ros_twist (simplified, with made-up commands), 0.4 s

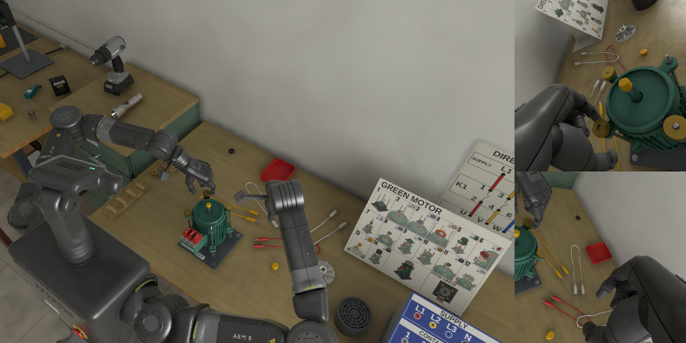R 425 -252 350, 0 0 -100, 82 57 0, 20, tips 15 22 124, 15 71 125, 7 44 74, -10 40 66, -21 39 60. L 450 26 197, 1 -1 -100, -50 87 -1, 24, tips 15 -23 125, 13 -81 126, 7 -44 74, -10 -40 66, -22 -39 60. Base. Camera -146 -537 1225, 57 34 -75, 56 -83 5

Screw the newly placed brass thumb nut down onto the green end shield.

right_twist: {linear: {x: -0.003, y: 0.001, z: 0.002}, angular: {x: 0.00, y: 0.00, z: 0.00}}
right_gripper: {position: 0.020}
right_thumb: {thumb_x: 0.000, thumb_y: 0.000, thumb_z: 0.000}
right_index: {index_x: 0.000, index_y: 0.000, index_z: 0.000}
right_middle: {middle_x: 0.000, middle_y: 0.000, middle_z: 0.000}
right_ring: {ring_x: 0.000, ring_y: 0.000, ring_z: 0.000}
right_little: {little_x: 0.000, little_y: 0.000, little_z: 0.000}
left_twist: {linear: {x: -0.026, y: 0.038, z: 0.000}, angular: {x: 0.00, y: 0.00, z: 0.00}}
left_gripper: {position: 0.017}
left_thumb: {thumb_x: 0.000, thumb_y: 0.000, thumb_z: 0.000}
left_index: {index_x: 0.002, index_y: 0.012, index_z: -0.001}
left_middle: {middle_x: 0.000, middle_y: 0.000, middle_z: 0.000}
left_ring: {ring_x: 0.000, ring_y: 0.000, ring_z: 0.000}
left_little: {little_x: 0.000, little_y: 0.000, little_z: 0.000}
cmd_vel: {linear: {x: 0.000, y: 0.000}, angular: {z: 0.000}}
